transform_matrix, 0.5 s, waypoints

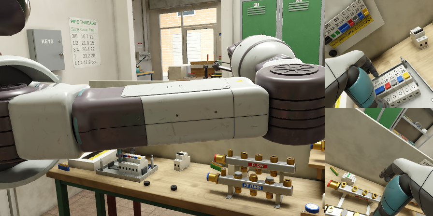R 811 -331 1183, 0 -1 -100, 100 0 0, 119, tips 21 -14 152, 30 130 154, 6 130 154. L 716 234 961, 1 -1 -100, -98 -22 0, 47, tips 21 -11 154, 21 -104 155, 8 -55 92. Base. Camera -168 -745 1421, 75 64 -19, 64 -77 -5
right matrix: -0.001 1.000 0.002 0.811 1.000 0.001 -0.009 -0.331 -0.009 0.002 -1.000 1.183; gripper: 0.119; thumb: 0.021 -0.014 0.152; index: 0.030 0.130 0.154; middle: 0.006 0.130 0.154
left matrix: 0.216 -0.976 0.005 0.716 -0.976 -0.216 -0.009 0.234 0.010 -0.003 -1.000 0.961; gripper: 0.047; thumb: 0.021 -0.011 0.154; index: 0.021 -0.104 0.155; middle: 0.008 -0.055 0.092
base: 0.000 0.000 0.000

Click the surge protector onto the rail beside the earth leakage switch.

right matrix: -0.001 1.000 0.002 0.811 1.000 0.001 -0.009 -0.331 -0.009 0.002 -1.000 1.182; gripper: 0.083; index: 0.022 0.130 0.153; middle: 0.009 0.054 0.094
left thumb: 0.021 -0.012 0.154; middle: 0.008 -0.055 0.093
